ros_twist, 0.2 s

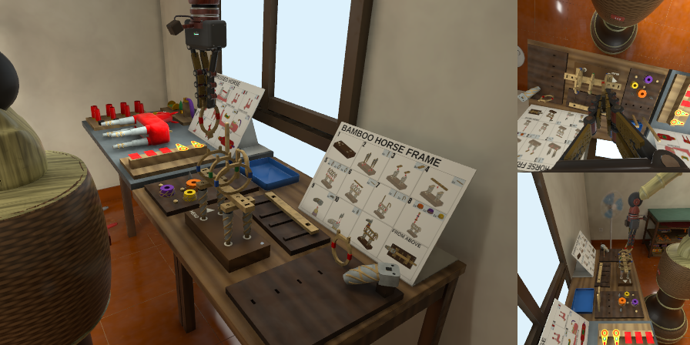R 473 8 1098, 0 -1 -100, -28 96 -1, 5. Base. Camera 109 -818 1320, 48 77 -42, 86 -52 2

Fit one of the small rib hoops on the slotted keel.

twist: {linear: {x: 0.023, y: 0.160, z: -0.106}, angular: {x: 0.01, y: 0.01, z: -0.65}}
gripper: {position: 0.000}
cmd_vel: {linear: {x: 0.000, y: 0.000}, angular: {z: 0.00}}
